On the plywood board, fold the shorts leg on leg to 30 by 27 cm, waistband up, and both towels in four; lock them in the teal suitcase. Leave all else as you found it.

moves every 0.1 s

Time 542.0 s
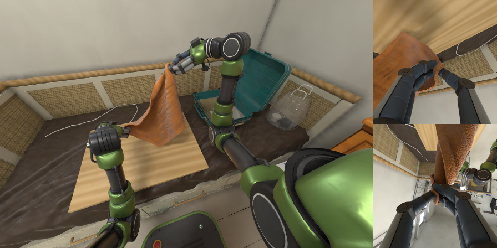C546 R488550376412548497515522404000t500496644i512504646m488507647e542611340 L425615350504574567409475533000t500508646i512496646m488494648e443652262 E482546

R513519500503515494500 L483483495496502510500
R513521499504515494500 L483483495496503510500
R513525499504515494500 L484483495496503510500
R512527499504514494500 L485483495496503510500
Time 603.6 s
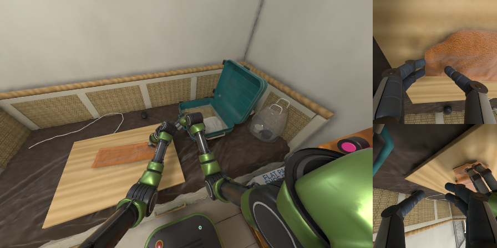C545 R479658401435574516473497404040t500471645i512528647m488528647e535648299 L450680374489598519402493481038t500528645i512473647m488473647e455637282 E482546

hold
L500499499t500499500i500501500m500501500
L501499499
L501498500
L502497500
L502496500
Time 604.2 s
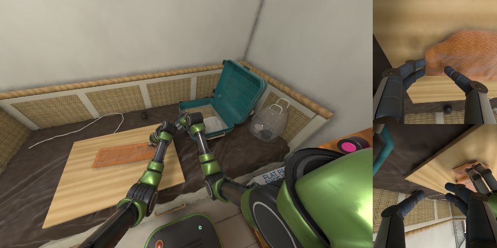C545 R479658401435574516473497404040t500471645i512528647m488528647e535648299 L450679374489598519402493481036t500527645i512474647m488474647e455637282 E482546

L503495500
L502495500
hold
hold
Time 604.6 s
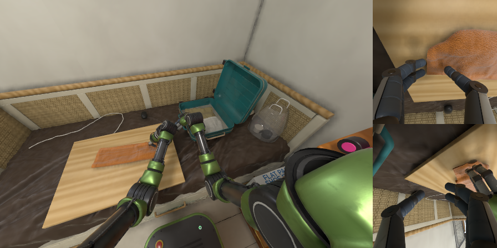C545 R479658401435574516473497404040t500471645i512528647m488528647e535648299 L451678374489598519402493481036t500527645i512474647m488474647e456636283 E482546

hold
hold
R500499499500501500500t500501500i500499500m500499500 L496489499502500497500
L491480499503501495500
R500499499500502500500 L486472498505502493500
